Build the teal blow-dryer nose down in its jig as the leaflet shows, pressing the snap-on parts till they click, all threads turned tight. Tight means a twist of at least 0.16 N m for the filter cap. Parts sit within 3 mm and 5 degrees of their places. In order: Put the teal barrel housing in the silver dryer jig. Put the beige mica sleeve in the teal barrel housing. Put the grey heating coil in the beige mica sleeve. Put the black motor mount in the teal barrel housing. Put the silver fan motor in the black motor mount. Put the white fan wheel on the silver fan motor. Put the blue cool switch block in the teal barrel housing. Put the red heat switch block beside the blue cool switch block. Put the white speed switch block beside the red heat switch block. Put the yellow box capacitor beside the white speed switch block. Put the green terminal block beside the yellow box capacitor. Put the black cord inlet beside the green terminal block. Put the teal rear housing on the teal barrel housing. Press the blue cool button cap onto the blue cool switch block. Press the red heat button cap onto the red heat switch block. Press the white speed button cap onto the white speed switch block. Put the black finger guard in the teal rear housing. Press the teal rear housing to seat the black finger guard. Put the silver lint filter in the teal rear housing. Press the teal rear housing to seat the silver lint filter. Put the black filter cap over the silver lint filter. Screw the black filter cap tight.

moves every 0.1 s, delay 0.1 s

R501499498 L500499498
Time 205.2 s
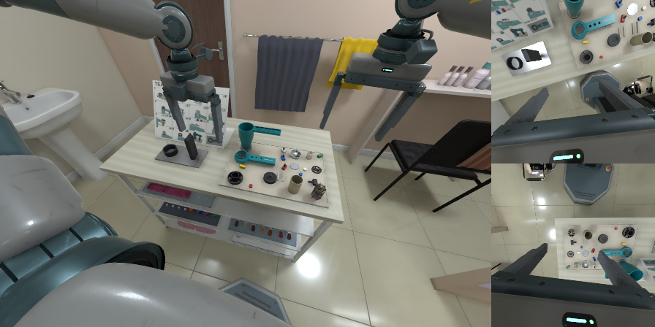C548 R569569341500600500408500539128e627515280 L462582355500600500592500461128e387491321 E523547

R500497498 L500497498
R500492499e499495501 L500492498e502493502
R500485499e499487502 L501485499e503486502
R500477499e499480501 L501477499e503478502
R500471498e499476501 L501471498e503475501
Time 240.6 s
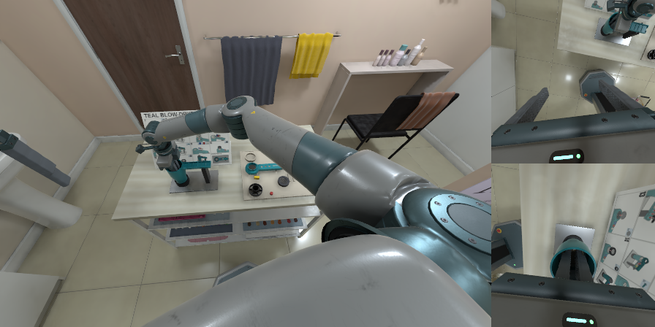C552 R418668361500600500492500600011e498573347 L383580290500600500591500541128e356489213 E476552

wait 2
R502493500
R502484500
R502468500
R502456499
R501447500
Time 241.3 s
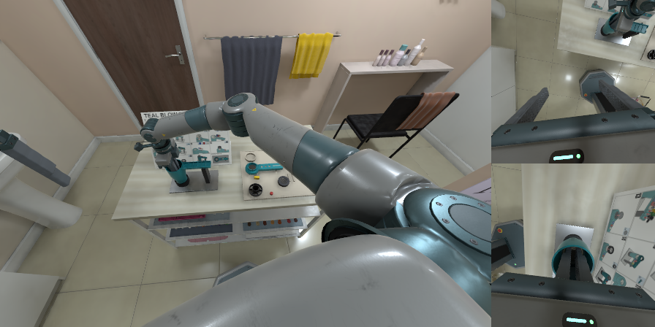C552 R418662361500600500492500600011e499568349 L383580290500600500591500541128e356489213 E476552

R503446499
R509454498500501500500
R519466498500502500540
R536480498500503500540e531481517
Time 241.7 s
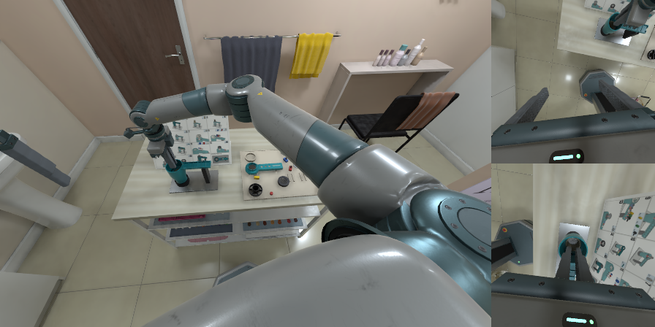C552 R419645361500600500493499600012e504558353 L383580290500600500591500541128e356489213 E476552

R552489498500504500528e545485521
R564496498500504500500 Le500501503
R569501497499505500500
R570505496499505500500
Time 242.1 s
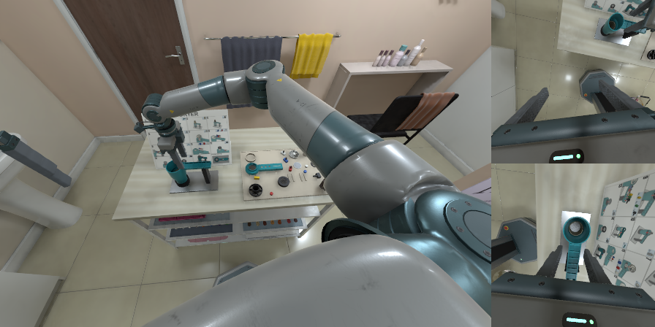C552 R436642361499600501497499600054e522554361 L383580290500600500591500541128e356489213 E476552

R570504496499505499500
R570505496499505499500e562496510
R570506496499505499500
R571507496499505499500
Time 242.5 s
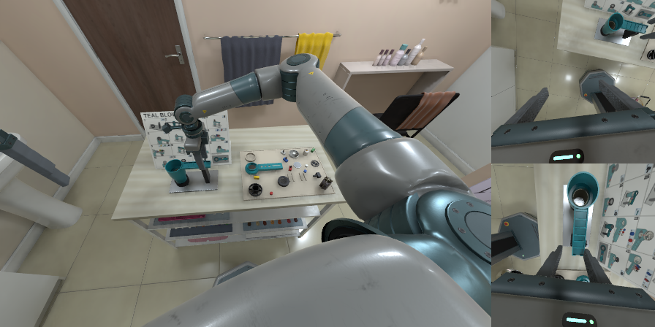C552 R459643360500600501503499600054e544552365 L382580290500600500591500541128e355489212 E476552

R570507497499505499500
R571508497499505499500
R570508497500505500500
R570508496500505500500e563500490
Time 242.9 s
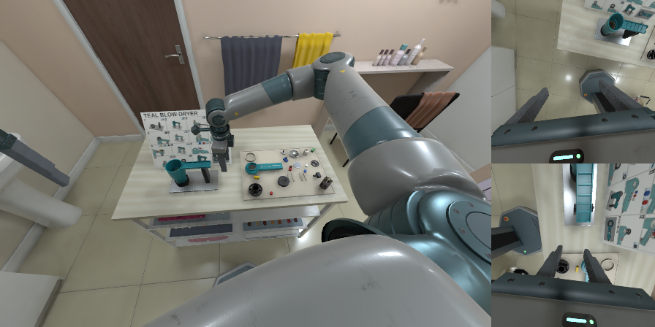C552 R482645359500600500509500600054e567553364 L382579290500600500591500541128e355489212 E476552

R569508496500505500500
R569508496499505499500
R569508496499505499500
R569508497500505499500
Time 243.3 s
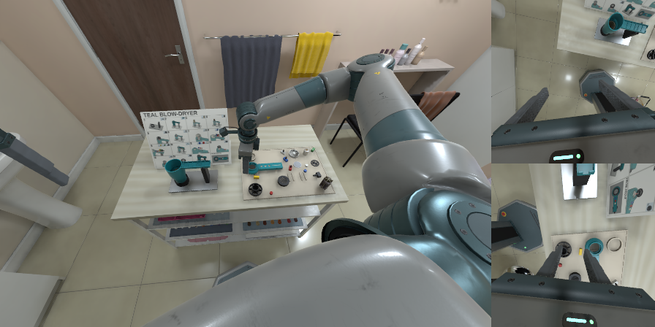C552 R506648358500600500515500599054e589553358 L382579290500600500591500541128e355489212 E476552

R569508497500505500500e561501471
R569508496500505500500
R569507496500505500500
R569508496500506499500
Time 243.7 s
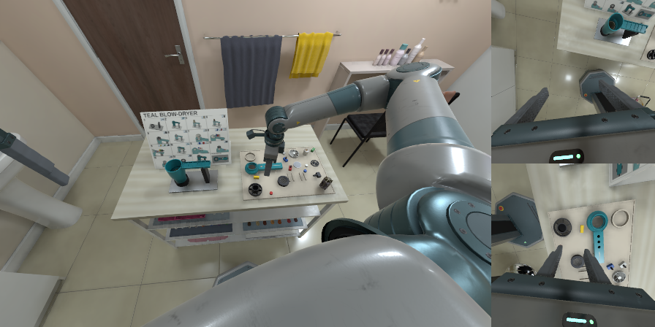C552 R529651357499600500521500598054e612554347 L382579290500600500591500541128e355489212 E476552

R569507496500506499500
R568508496500505499500
R568508496500505499500
R568508496500505499500
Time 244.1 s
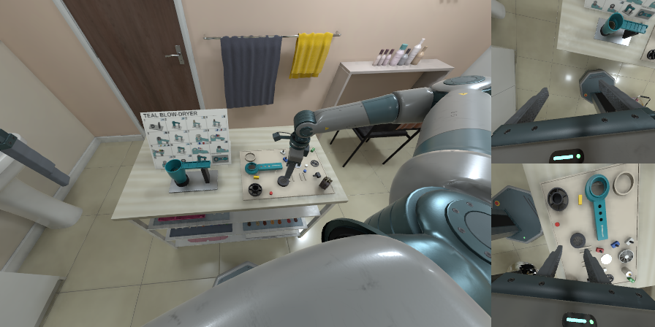C552 R553654356500600500527500596054e630555331 L382579290500600500591500541128e355489213 E476552

R568507497500505500500
R568507497500505500500
R568507496500505500500
R564507496500505499500
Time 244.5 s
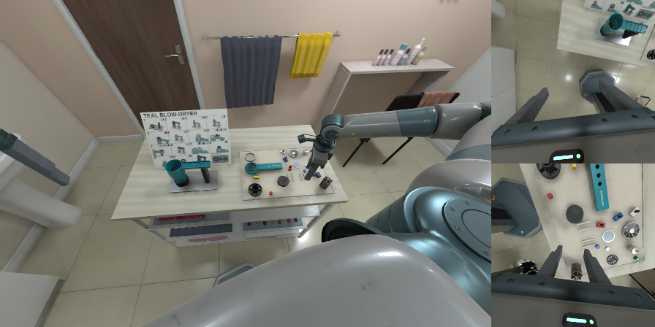C552 R576657356500600500533500594054e644555312 L382579290500600500591500541128e354489213 E476552

R558506497500504499500
R545505498500503499500
R530503498
R515501498500502500500
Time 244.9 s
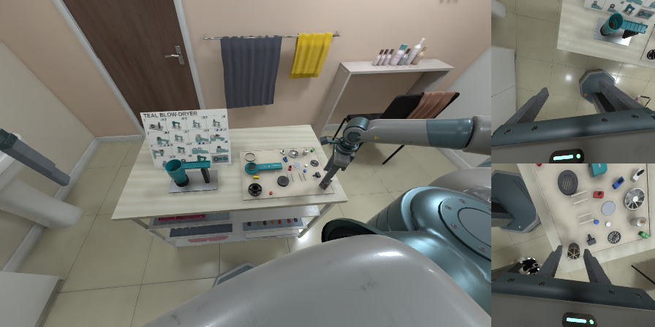C552 R595660355500600500537500593054e649554301 L382579291500600500591500541128e354489213 E476552

hold
R502499499
hold
hold
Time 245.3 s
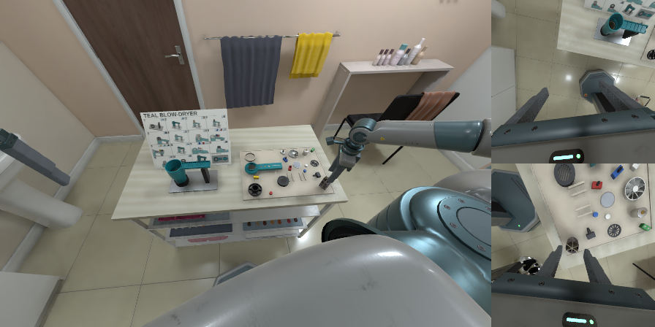C552 R598660355500600500539500592054e650554300 L382579291500600500591500541128e354489213 E476552

hold
hold
R498499498
hold
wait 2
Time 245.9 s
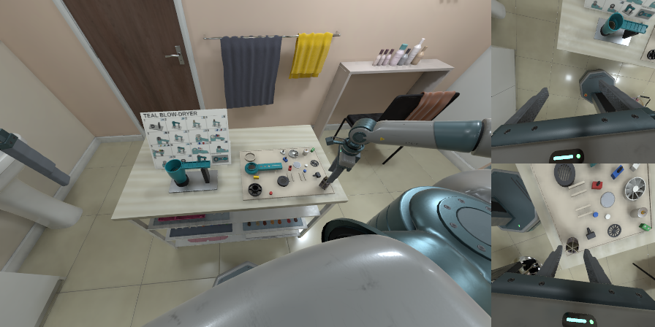C552 R597660355500600500539500592054e650554300 L382579291500600500591500541128e354489213 E476552

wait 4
R499502498501499500500
R498505498501497500500
R498512498
R498516498500497500500
R499515499
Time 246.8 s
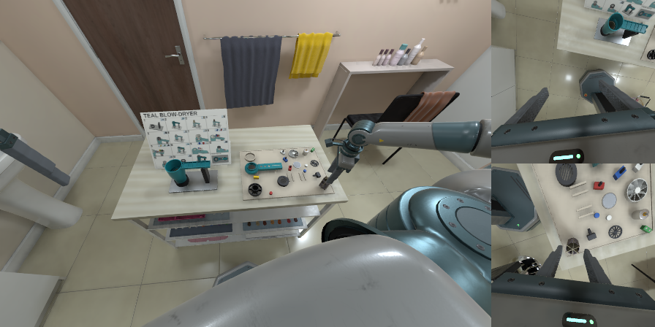C552 R597663355500600500536500593054e649555302 L382579291500600500591500541128e354489213 E476552

R499511499
R499506499
hold
hold
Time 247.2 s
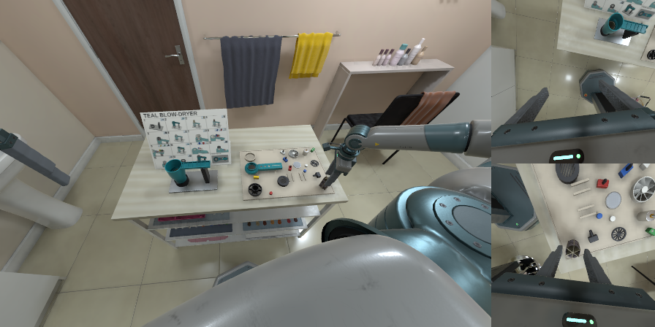C552 R596667354500600500535500594054e648555303 L382579291500600500591500541128e354489213 E476552

hold
hold
R500499499500500500460
R500499499500500500460
R500499499500500500460
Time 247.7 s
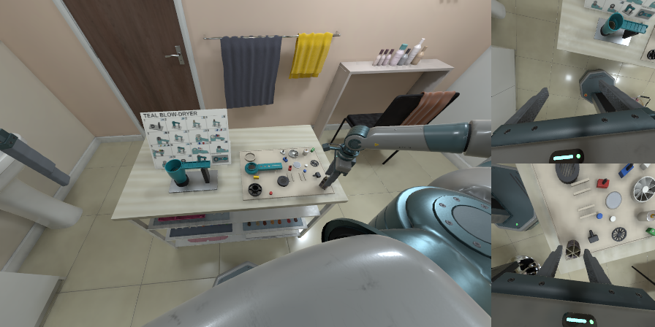C552 R596667354500600500535500594045e648555303 L382579291500600500591500541128e354489213 E476552

R500499499501500500490
R500499499501500500490
R500499499500500500490
hold
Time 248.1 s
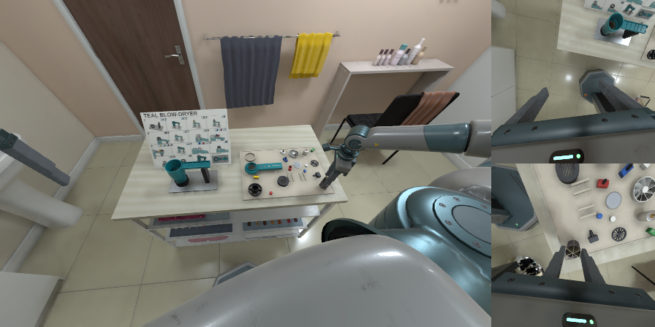C552 R596667354500600500535500594039e649555303 L382579291500600500591500541128e354489213 E476552

hold
hold
hold
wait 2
R500492499
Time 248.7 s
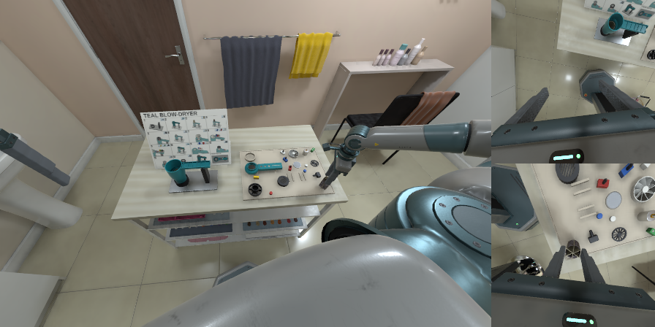C552 R596667355500600500535500594039e648555303 L382579291500600500591500541128e354489213 E476552

R498485499
R491476499501499499500
R480472499
R462472500500497500500
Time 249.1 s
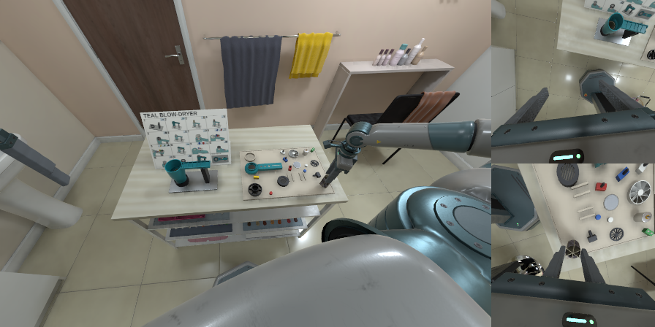C552 R594661355500600501534499594039e649554302 L382579291500600500591500541128e354489213 E476552

R447475501500496500500
R436479502500495500500e477500545
R432481502500495500500e470496553
R431483502500495500500
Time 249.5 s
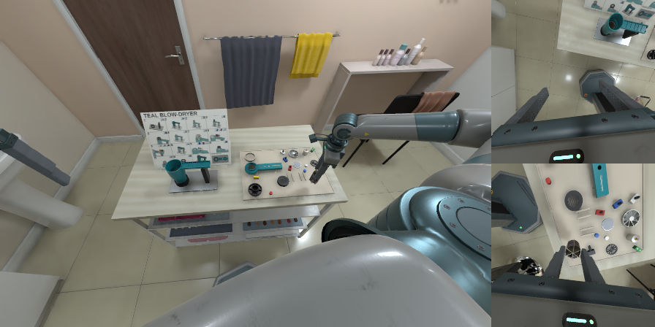C552 R574654355500600501530499595039e642555315 L382580291500600500591500541128e354489213 E476552

R432483501500495500500
R431484501500496500500
R431484500500496501500
R431484501499495501500e446493552
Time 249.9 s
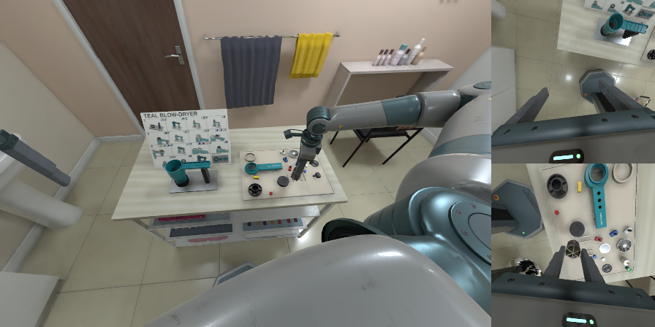C552 R554649356501600501525499597039e632553329 L382580290500600500591500541128e355489213 E476552

R431484501500495501500
R431483502500495500500
R431483501500495500500
R431483501500495501500e435491537
